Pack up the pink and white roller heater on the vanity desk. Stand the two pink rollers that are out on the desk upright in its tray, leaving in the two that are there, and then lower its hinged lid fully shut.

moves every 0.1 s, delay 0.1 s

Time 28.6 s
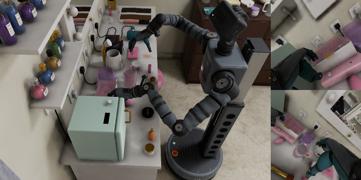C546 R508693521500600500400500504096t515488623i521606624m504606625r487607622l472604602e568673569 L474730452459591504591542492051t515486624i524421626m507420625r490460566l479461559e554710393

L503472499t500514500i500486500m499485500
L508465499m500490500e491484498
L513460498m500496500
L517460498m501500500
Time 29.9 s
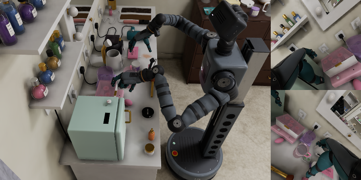C546 R507693521500600500400500504096t515488623i521606624m504606625r487607622l472604602e568673569 L484701452459591503591541492080t514501624i524406626m507406626r490460566l479461559e548698391

hold
L501500500
L500500500
hold
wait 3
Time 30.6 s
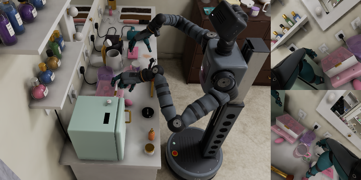C546 R507693521500600500400500504096t515488623i521606624m504606625r487607622l472604602e568673569 L483701452459591503591541492080t514501624i524406626m507406626r490460566l479461559e548698392

hold
hold
hold
hold
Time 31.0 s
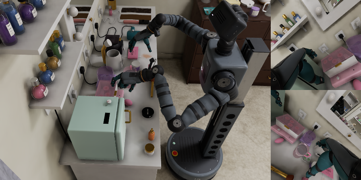C546 R507693521500600500400500504096t515488623i521606624m504606625r487607622l472604602e568673569 L483701452459591503591541492080t514501624i524406626m507406626r490460566l479461559e548698392

hold
hold
hold
hold
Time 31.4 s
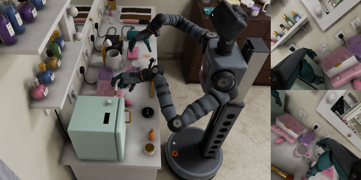C546 R507693521500600500400500504096t515488623i521606624m504606625r487607622l472604602e568673569 L483701452459591503591541492080t514501624i524406626m507406626r490460566l479461559e548698392

done
